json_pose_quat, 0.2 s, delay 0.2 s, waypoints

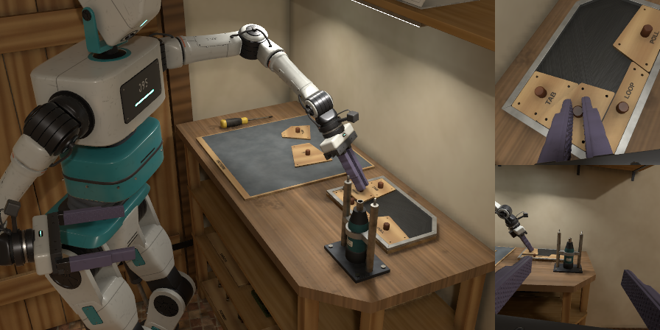R 264 -365 248, 81 58 -7, 58 -81 -6, 128. L 656 263 48, 52 -12 -85, -23 -97 0, 14. Camera 802 -1203 925, -27 83 -49, 95 30 -3
{"right": {"position": [0.264, -0.365, 0.248], "rotation": [0.230, -0.702, -0.204, -0.642], "gripper": 0.128}, "left": {"position": [0.656, 0.263, 0.048], "rotation": [0.031, 0.954, -0.112, 0.275], "gripper": 0.014}}

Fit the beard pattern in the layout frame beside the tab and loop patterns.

{"right": {"rotation": [0.232, -0.701, -0.207, -0.641]}, "left": {"position": [0.656, 0.263, 0.043], "gripper": 0.000}}
